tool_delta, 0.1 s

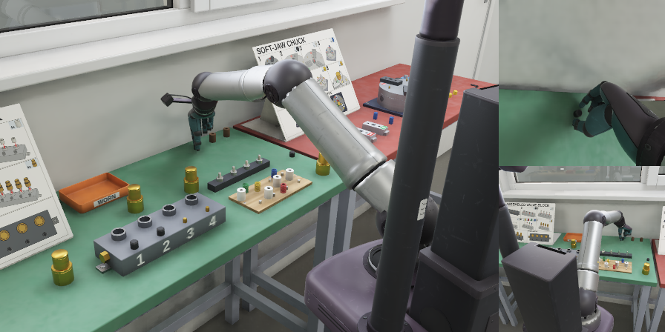R -141 625 1404, 0 100 0, -24 0 97, 14, tips 15 26 124, 15 68 126, 6 43 74, -10 40 66, -21 39 59. Base. Camera 644, 1 44 90, 100 -2 0

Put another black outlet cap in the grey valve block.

R500499502500500500501t500500500i500500499m500500500r500500500l500500500 B500500500
